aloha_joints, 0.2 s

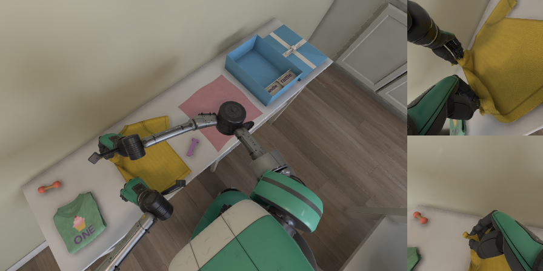R joints 101 31 -75 95 49 -65 97, 681 8 79, 18 54 -82, 95 -32 0, 2, tips 15 40 123, 20 58 126, 4 58 125, -12 53 122, -28 54 109. L joints 128 28 -102 123 61 -93 72, 496 50 47, 12 42 -90, -97 26 -1, 0, tips 17 -49 121, 17 -60 127, 4 -52 124, -12 -49 122, -28 -51 109. Torso joints 106. Base. Camera 286 -67 759, 19 -28 -94, -82 -57 1
[2.243, 0.489, -1.783, 2.155, 1.069, -1.625, 1.252, 0.00, 0.017, -0.049, 0.121, 0.017, -0.060, 0.127, 0.004, -0.052, 0.124, -0.012, -0.049, 0.122, -0.028, -0.051, 0.109, 1.756, 0.542, -1.315, 1.651, 0.853, -1.143, 1.697, 0.02, 0.015, 0.040, 0.123, 0.020, 0.058, 0.126, 0.004, 0.058, 0.125, -0.012, 0.053, 0.122, -0.028, 0.054, 0.109, 0.106, 0.000, 0.000, 0.000]

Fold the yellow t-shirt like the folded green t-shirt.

[2.232, 0.562, -1.777, 2.176, 1.056, -1.576, 1.236, 0.00, 0.020, -0.071, 0.109, 0.020, -0.036, 0.118, 0.004, -0.047, 0.121, -0.012, -0.049, 0.122, -0.028, -0.051, 0.109, 1.788, 0.441, -1.337, 1.554, 0.873, -1.192, 1.634, 0.00, 0.017, 0.053, 0.119, 0.020, 0.049, 0.122, 0.004, 0.053, 0.123, -0.012, 0.053, 0.122, -0.028, 0.054, 0.109, 0.106, 0.000, 0.000, 0.000]
